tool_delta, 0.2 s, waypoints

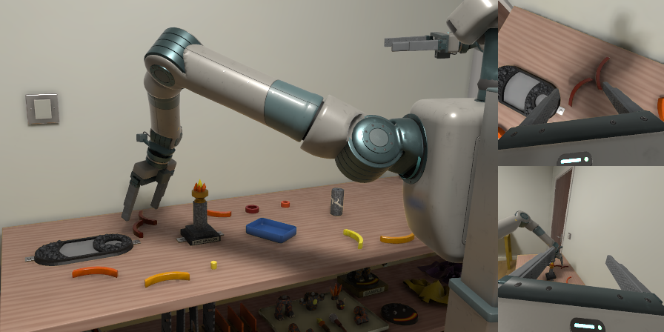R 411 9 1439, -99 7 12, 11 -8 99, 128. L -305 486 1339, -34 92 21, 52 0 85, 108. Base. Camera 552, 0 25 97, 100 -2 0

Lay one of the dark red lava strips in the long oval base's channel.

R500500500500500500500 L501498500515506467500 B500500500
